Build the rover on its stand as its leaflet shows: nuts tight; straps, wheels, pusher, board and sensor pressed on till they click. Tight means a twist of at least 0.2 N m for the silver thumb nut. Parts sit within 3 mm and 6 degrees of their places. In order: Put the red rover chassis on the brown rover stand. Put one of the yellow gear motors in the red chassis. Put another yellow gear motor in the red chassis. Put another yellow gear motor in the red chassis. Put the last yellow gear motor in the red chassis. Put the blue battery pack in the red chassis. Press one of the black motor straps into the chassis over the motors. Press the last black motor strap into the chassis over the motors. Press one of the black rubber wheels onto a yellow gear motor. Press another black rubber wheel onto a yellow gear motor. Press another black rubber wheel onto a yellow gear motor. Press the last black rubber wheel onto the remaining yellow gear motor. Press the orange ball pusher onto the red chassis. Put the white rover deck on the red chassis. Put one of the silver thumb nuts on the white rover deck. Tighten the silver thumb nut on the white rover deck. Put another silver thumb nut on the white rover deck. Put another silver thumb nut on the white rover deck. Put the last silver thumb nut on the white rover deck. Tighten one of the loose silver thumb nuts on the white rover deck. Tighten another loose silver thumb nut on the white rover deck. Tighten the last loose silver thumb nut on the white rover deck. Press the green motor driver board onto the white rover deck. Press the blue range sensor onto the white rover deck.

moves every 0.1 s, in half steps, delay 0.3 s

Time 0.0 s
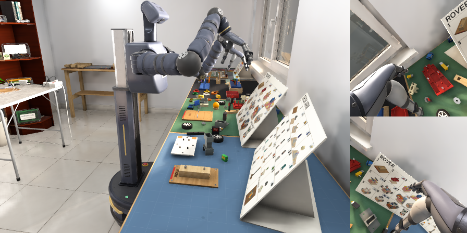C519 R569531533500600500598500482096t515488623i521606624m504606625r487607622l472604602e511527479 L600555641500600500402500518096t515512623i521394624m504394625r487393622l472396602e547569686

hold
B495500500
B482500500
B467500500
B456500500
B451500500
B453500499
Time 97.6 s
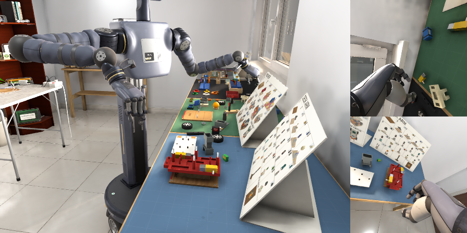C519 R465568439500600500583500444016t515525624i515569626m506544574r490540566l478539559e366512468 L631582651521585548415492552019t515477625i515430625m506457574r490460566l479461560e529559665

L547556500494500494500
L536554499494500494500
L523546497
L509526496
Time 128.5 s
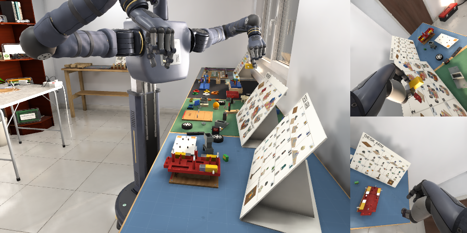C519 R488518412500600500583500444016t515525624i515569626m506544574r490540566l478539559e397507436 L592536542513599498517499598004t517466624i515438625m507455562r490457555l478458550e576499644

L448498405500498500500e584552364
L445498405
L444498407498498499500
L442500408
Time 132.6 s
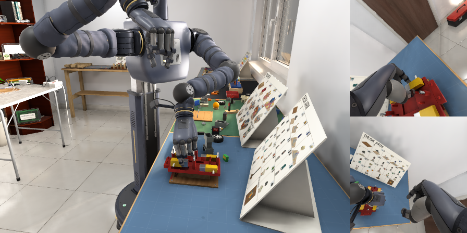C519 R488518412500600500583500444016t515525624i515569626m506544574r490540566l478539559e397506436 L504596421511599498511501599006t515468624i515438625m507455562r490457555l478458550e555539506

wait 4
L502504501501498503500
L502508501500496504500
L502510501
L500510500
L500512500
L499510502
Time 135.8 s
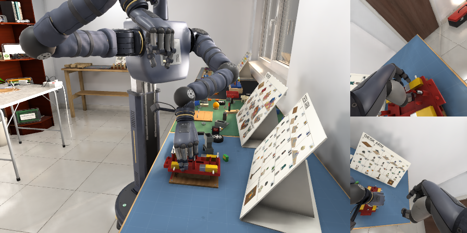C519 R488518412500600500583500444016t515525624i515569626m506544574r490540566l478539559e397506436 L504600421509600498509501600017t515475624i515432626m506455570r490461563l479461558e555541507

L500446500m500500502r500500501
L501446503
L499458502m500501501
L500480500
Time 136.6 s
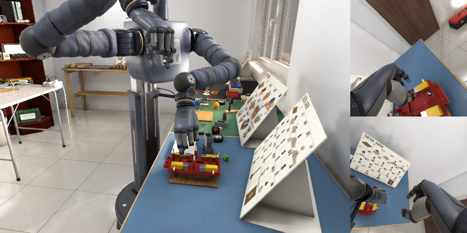C519 R488518412500600500583500444016t515525624i515569626m506544574r490540566l478539559e397506436 L504587421509600498509501600015t515475624i515432626m506457574r490460566l478461559e557536506

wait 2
L501470503t500508500i500492500e509480496
L503438507t500516500i500483500e516464493
L508410510500498500500t500518500i500481500e522450495
L511396513t500513500e526428495
L511390513e526406495
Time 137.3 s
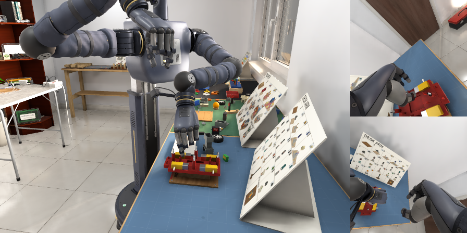C519 R488518412500600500583500444016t515525624i515569626m506544574r490540566l478539559e397507436 L504583421509600498509501600021t515479624i515428626m506457574r490460566l478461559e559532505

L511392513e522410499
Re504506498 L514392516503498499500e513434501
L517394522501496498500e516450508
L534410537501494498500e532458517
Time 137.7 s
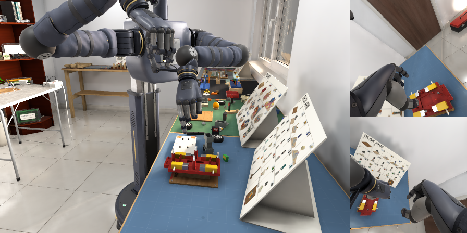C519 R488518412500600500583500444016t515525624i515569626m506544574r490540566l478539559e397506436 L506564424509600498508501600045t515494624i515412626m506457574r490460566l478461559e563519504

Re500498500 L554428554501492498500e549460530
L569460568501492498500e568474546
L576484575502490497500e571492553
L580496577502488497500e573500561
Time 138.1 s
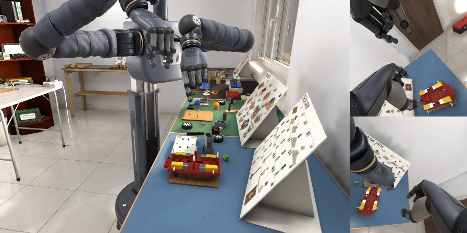C519 R488518412500600500583500444016t515525624i515569626m506544574r490540566l478539559e397506436 L512539430510599499505501600046t515495624i515412626m506457574r490460566l478461559e572504509

L578502579502488497500
L578502579504490498500
L580502580504490498500
L581502578502488497500
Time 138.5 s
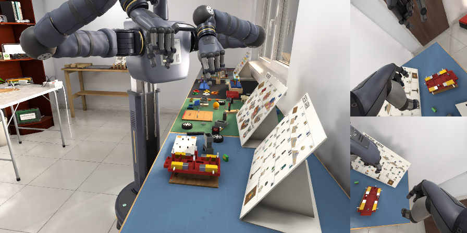C519 R488518412500600500583500444016t515525624i515569626m506544574r490540566l478539559e397507436 L529535447512599499497501600046t515495624i515412626m506457574r490460566l478461559e588503522

L580504580502488497500
L577504580505488496500e548498590
L576502579505488496500
L576500579502490497500
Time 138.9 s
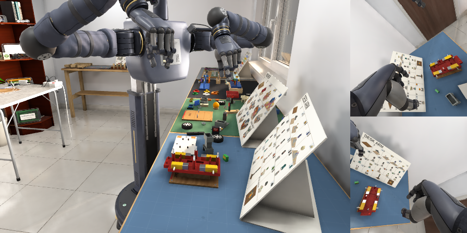C519 R488518412500600500583500444016t515525624i515569626m506544574r490540566l478539559e397507436 L544535462514599501490500599046t515495624i515412626m506457574r490460566l478461559e598505534

L575502584502490497500
L574502585504488498500
L571500583504488498500
L568500584502490497500
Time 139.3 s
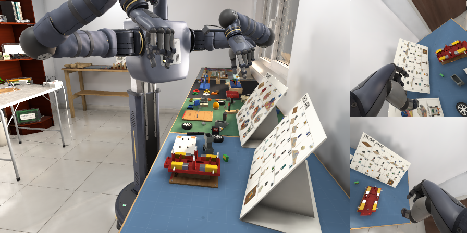C519 R488518412500600500583500444016t515525624i515569626m506544574r490540566l478539559e397507436 L563536482517599504481499598046t515495624i515412626m506457574r490460566l478461559e609506562

L567500586502490497500
L565500589504490498500
L565500589504488498500
L565500589502488497500
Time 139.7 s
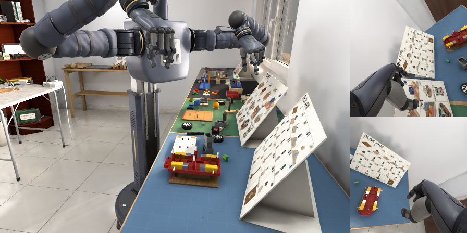C519 R488518412500600500583500444016t515525624i515569626m506544574r490540566l478539559e397507436 L579536500518598507473499596046t515495624i515412626m506457574r490460566l478461559e610508587

L562500590502490497500
L561500592502490497500
L560500593504490498500
L560498593502490497500
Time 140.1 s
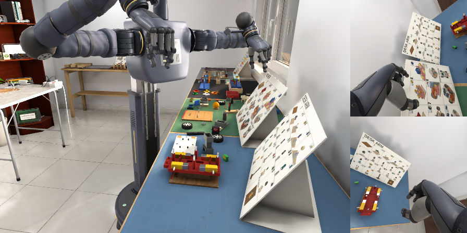C519 R488518412500600500583500444016t515525624i515569626m506544574r490540566l478539559e397507436 L593536520520598510465498593046t515495624i515412626m506457574r490460566l478461559e602508615

L558500592501490498500e426498586
L555500595503488499500
L555500595502488497500
L556500596502490497500
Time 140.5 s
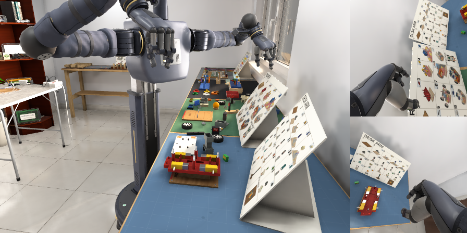C519 R488518412500600500583500444016t515525624i515569626m506544574r490540566l478539559e397507436 L605536538521597512458497591046t515495624i515412626m506457574r490460566l478461559e590506632

L556500596504490498500
L555500595504490498500e440502536
L555500595504490498500e450508528
L556500596502490497500e457508521
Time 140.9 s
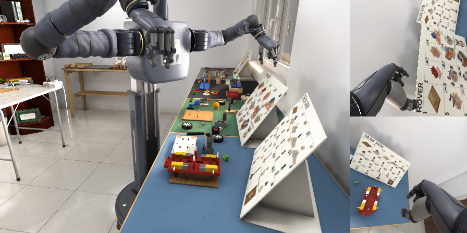C519 R488518412500600500583500444016t515525624i515569626m506544574r490540566l478539559e397507436 L619536562521596516450497587046t515495624i515412626m506457574r490460566l478461559e570506649

L555504595502490497500
L552520591503490499500
L549536581503490499500
L541560563502492497500
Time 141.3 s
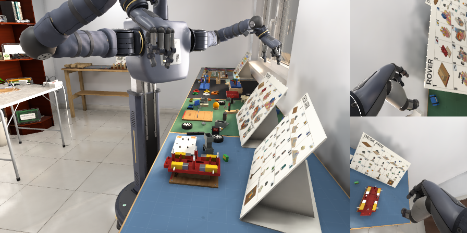C519 R488518412500600500583500444016t515525624i515569626m506544574r490540566l478539559e397506436 L630536580522596519445496583046t515495624i515412626m506457574r490460566l478461559e562507654

L531580545e487512506
L523588528e495514504
L517588518501502498500e502508501
L513586506500510500500e507506500
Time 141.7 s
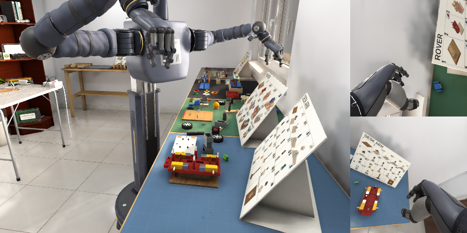C519 R488518412500600500583500444016t515525624i515569626m506544574r490540566l478539559e397507436 L641544598521595522439496579046t515495624i515412626m506457574r490460566l478461559e556507656

Re501504498 L512580496498516499500e512512496
L511576490497520498500
L511574490496520500500
L510574492497520501500
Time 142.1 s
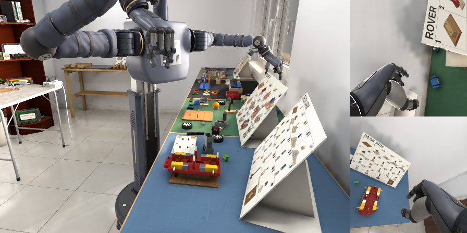C519 R488518412500600500583500444016t515525624i515569626m506544574r490540566l478539559e398507435 L645565602522595521443496582046t515495624i515412626m506457574r490460566l478461559e557510656

L511574490497522501500
L511574490496522500500
L510574492496520500500e527536483
L507568493497516501500
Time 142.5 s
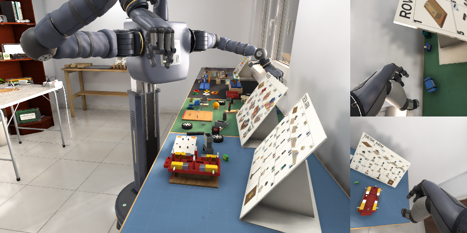C519 R488518412500600500583500444016t515525624i515569626m506544574r490540566l478539559e398507435 L647580600525596516454497589046t515495624i515412626m506457574r490460566l478461559e561512654

L506556494497510501500
L501532498500506500500
hold
L500500500500500500500
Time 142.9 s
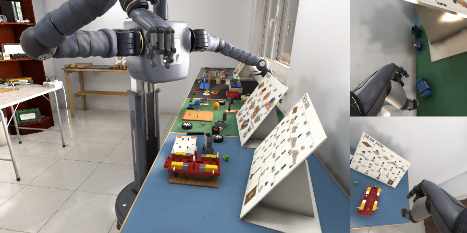C519 R488518412500600500583500444016t515525624i515569626m506544574r490540566l478539559e397507436 L650596598526596509468500595046t515495624i515412626m506457574r490460566l478461559e567518650

hold
L500500500
hold
hold
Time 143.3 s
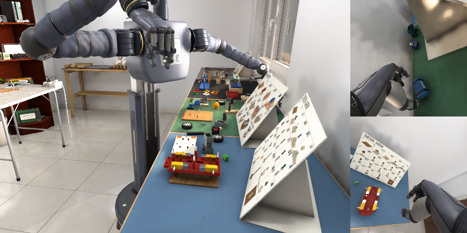C519 R488518412500600500583500444016t515525624i515569626m506544574r490540566l478539559e397507436 L650600598526596508470500595046t515495624i515412626m506457574r490460566l478461559e569520649

L497500501
hold
hold
hold
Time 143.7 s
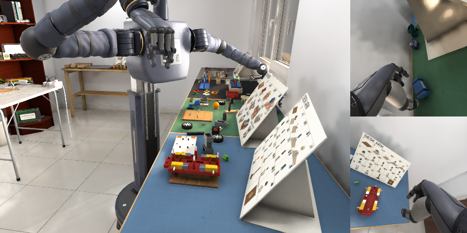C519 R488518412500600500583500444016t515525624i515569626m506544574r490540566l478539559e397507436 L650600598526596508470500595046t515495624i515412626m506457574r490460566l478461559e569520649

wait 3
L500518500
L498534499
L498540499
L500536500
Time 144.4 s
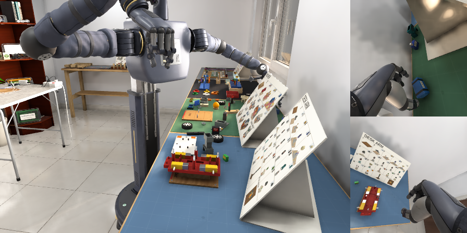C519 R488518412500600500583500444016t515525624i515569626m506544574r490540566l478539559e397507436 L650600598526596508470500595046t515495624i515412626m506457574r490460566l478461559e569520649

L500522500
hold
L500500500
hold
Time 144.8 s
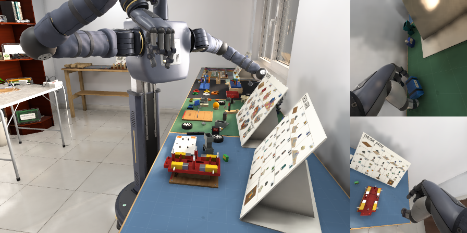C519 R488518412500600500583500444016t515525624i515569626m506544574r490540566l478539559e397507436 L649608598526596508470500595046t515495624i515412626m506457574r490460566l478461559e571522648

Lt500495500i500502500
Lt500494500i500503500
Li500503500
Lt500496500i499503500
Lt500496500i499503500
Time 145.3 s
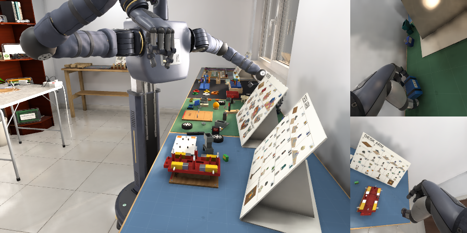C519 R488518412500600500583500444016t515525624i515569626m506544574r490540566l478539559e397507436 L649609597526596508470500595043t515493624i515413626m506457574r490460566l478461559e571523647

Li500503500
Lt500497500i500504500
Lt500497500
Lt501500500i500501500
Lt501488499i501512499m500500499r500500499l501500499
Lt502475495i503525495m500500497r500500497l501500497
L500498500t502466491i504533491
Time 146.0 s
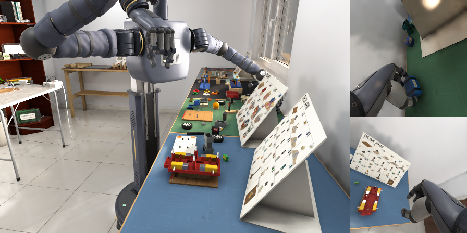C519 R488518412500600500583500444016t515525624i515569626m506544574r490540566l478539559e397507436 L649609597526596508470500595033t515486624i515419626m506457574r490460566l479461559e571523647

L500496500m500500497r500500497l501500497
L500492500t503464490i504535490m500500497r500500497l501500497
L498488499m500500497
L498474499m500500497r500500497l500500498
L500460500
L500454500m500500497r500499497l500499498
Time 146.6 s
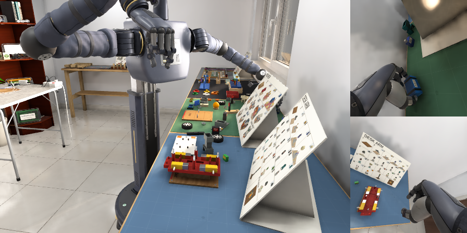C519 R488518412500600500583500444016t515525624i515569626m506544574r490540566l478539559e397507436 L650609598526596508470500595031t515484624i516420625m506457570r490460562l479461555e571522647

L500458500
L500474500
Lm500499498r500499499l500499499
hold
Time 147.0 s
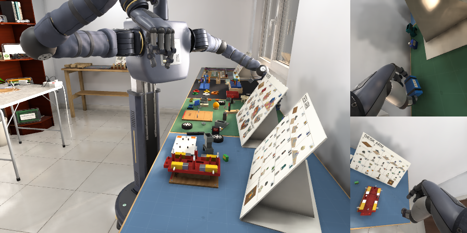C519 R488518412500600500583500444016t515525624i515569626m506544574r490540566l478539559e397507436 L649601597526596508470500595031t515484624i516420625m506457566r490460559l479461553e569520649

hold
Lm500499499r499499499l500499499
hold
hold
Lr500498499
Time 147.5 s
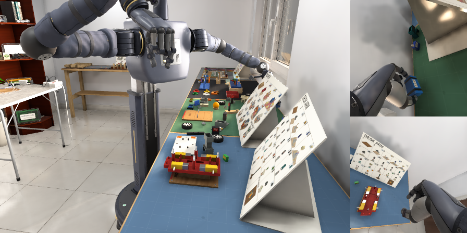C519 R488518412500600500583500444016t515525624i515569626m506544574r490540566l478539559e397507436 L650598597526596508470500595032t515484624i516420625m506455563r490457556l478458551e568519650

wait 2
L497470498500502500500
L496438495
L494414494500502500500
L491400492500504500500
L490394489e479492511
L492394490500502500500
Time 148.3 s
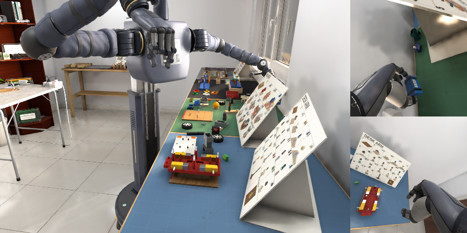C519 R488518412500600500583500444016t515525624i515569626m506544574r490540566l478539559e397507436 L649592597526596508471500596032t515484624i516420625m506455563r490457556l478458551e566517651

L493392489500504500500
L491394488
L489394487499504502500t504465490
L484398481499508502500
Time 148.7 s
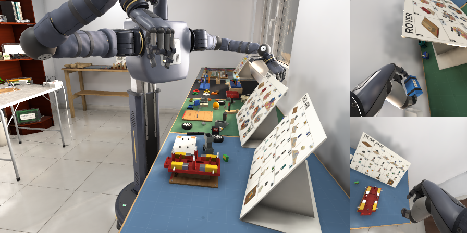C519 R488518412500600500583500444016t515525624i515569626m506544574r490540566l478539559e397507436 L647569595527596507473500596032t515484624i516420625m506455563r490457556l478458551e562515653

L471412463500514500500e517502492
L457430443500520500500
L445458429500524500500
L436484421502526501500
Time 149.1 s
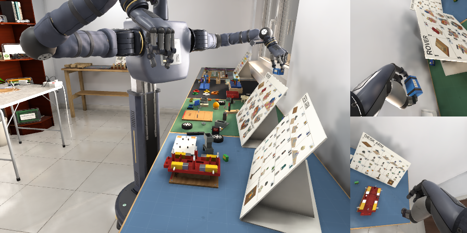C519 R488518412500600500583500444016t515525624i515569626m506544574r490540566l478539559e397507436 L645546592527596506477500597032t516484624i516420625m506455563r490457556l478458551e563512653

L435494415500528500500
L435498415500530500500
L434500417499530502500
L432500416499530502500e533500480
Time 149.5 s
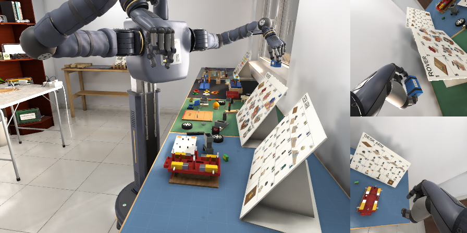C519 R488518412500600500583500444016t515525624i515569626m506544574r490540566l478539559e397507436 L633536577528596502494500600032t516484624i516420625m506455563r490457556l478458551e566512651

L434500417500528500500e542498474
L434500417500528500500e545494469
L434500417499530502500e549494462
L435498415497530501500
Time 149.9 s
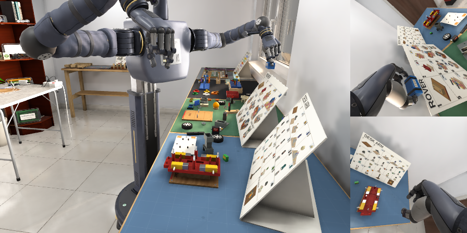C519 R488518412500600500583500444016t515525624i515569626m506544574r490540566l478539559e397507436 L618536558528596496517500599032t516484625i516420625m506455563r490457556l478458551e573511648

L434500417499528502500
L434500417500528500500
L434498417498528499500
L434498417497530501500
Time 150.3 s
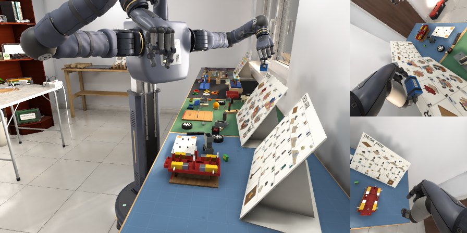C519 R488518412500600500583500444016t515525624i515569626m506544574r490540566l478539559e397507435 L602536537526596489540499592032t516484625i516420625m506455563r490457556l478458551e587509636

L435500415499530502500
L435500415500528500500e552484403
L434498417500528500500e546484399
L434498417498528499500e537484394
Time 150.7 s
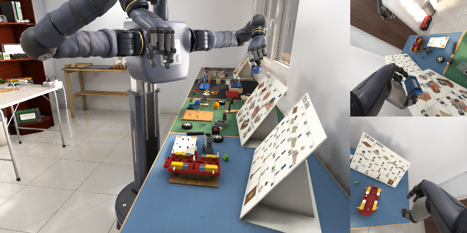C519 R488518412500600500583500444016t515525624i515569626m506544574r490540566l478539559e397507436 L589536521523596484557500582032t516484625i516420625m506455563r490457556l478458551e597507623

L434500417497530501500e529488388
L436498416497530501500e521492386
L435500418500528500500e513494384
L434498417500528500500e502490382
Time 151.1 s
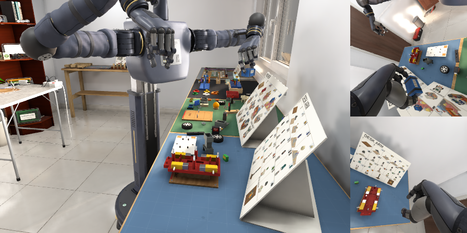C519 R488518412500600500583500444016t515525624i515569626m506544574r490540566l478539559e397507436 L574536502519596480574499568032t516484625i516420625m506455563r490457556l478458551e607504600

L434498417499528502500
L434498417497528501500
L436498416498528499500
L436500416498530499500e468500391
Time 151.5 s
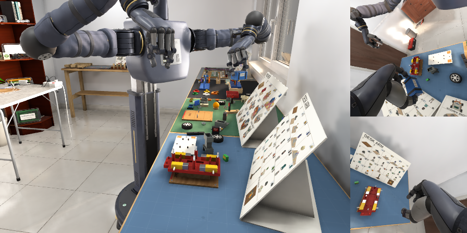C519 R488518412500600500583500444016t515525624i515569626m506544574r490540566l478539559e397507436 L559536484514596476587499550032t516484625i516420625m506455563r490457556l478458551e610501574

L434500417497530501500e458502392
L434500417497528501500e451504397
L434498417500528500500e439502397
L435500418500528500500e431506402
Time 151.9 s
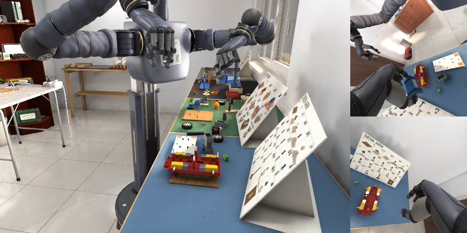C519 R488518412500600500583500444016t515525624i515569626m506544574r490540566l478539559e398507435 L545536465509596474596500529032t516484625i516420625m506455563r490457556l478458551e604502549

L439510420497528501500e428510411
L443524425497526501500
L453546438498520499500
L466564456498514499500t504464490i502534491e449526457
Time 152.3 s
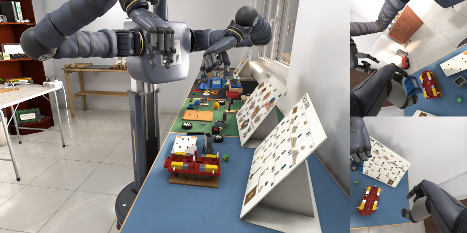C519 R488518412500600500583500444016t515525624i515569626m506544574r490540566l478539559e398507435 L530536447502596473600500508032t516484625i516420625m506455563r490457556l478458551e591503526

L479576473498508499500e470522477
L489580484498506499500e481532488
L492582490e485542491
L494582491499502502500e487546494
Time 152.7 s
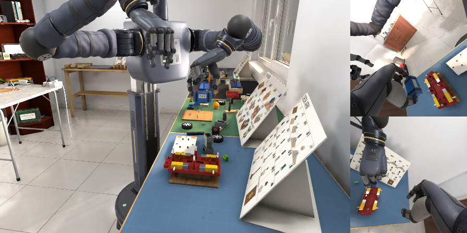C519 R488518412500600500583500444016t515525624i515569626m506544574r490540566l478539559e397507436 L519546433498596472600500492032t516484625i515420625m506455563r490457556l478458551e576508512

L492580490499504502500t501464489e482542491
L493580489500504500500
L494576491
L496574495498502499500t500465490i506534491
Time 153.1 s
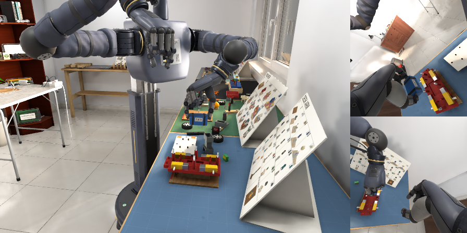C519 R488518412500600500583500444016t515525624i515569626m506544574r490540566l478539559e397507436 L517564430497596472599500488032t518485625i513420625m506455563r490457556l478458551e572516509

L497568498
L498562499t499465490
L500556500500500500500
L499548502
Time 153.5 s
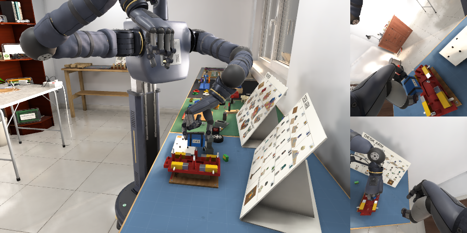C519 R488518412500600500583500444016t515525624i515569626m506544574r490540566l478539559e397507436 L515583428496596472599500486032t518484625i514420625m506455563r490457556l478458551e566528508

L500526500
L502506501
hold
hold
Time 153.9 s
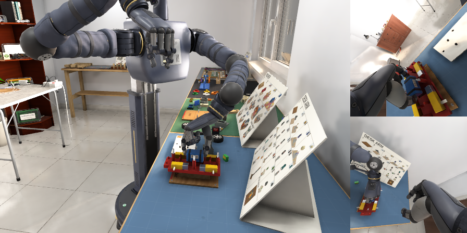C519 R488518412500600500583500444016t515525624i515569626m506544574r490540566l478539559e397507436 L515594428496596472599500485032t515484624i516420625m506455563r490457556l478458551e563533508

L500500500
hold
hold
hold
L499506502
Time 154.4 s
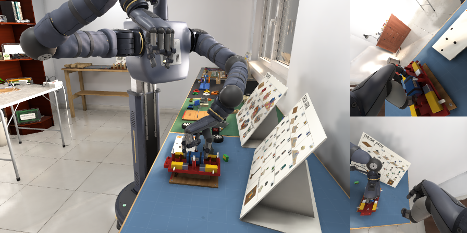C519 R488518412500600500583500444016t515525624i515569626m506544574r490540566l478539559e397507436 L515595428496596472599500486032t515484624i516420625m506455563r490457556l478458551e563534508

L501512503
L501516503
L502514501
Lt504465490
hold
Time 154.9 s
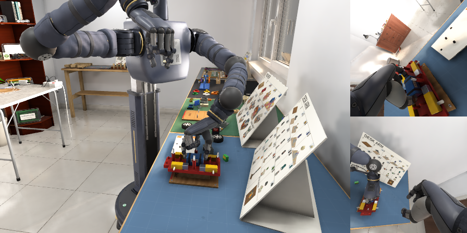C519 R488518412500600500583500444016t515525624i515569626m506544574r490540566l478539559e397507436 L515597428496596472599500485031t515484624i516420625m506455563r490457556l478458551e563535508

hold
L500500500
hold
hold
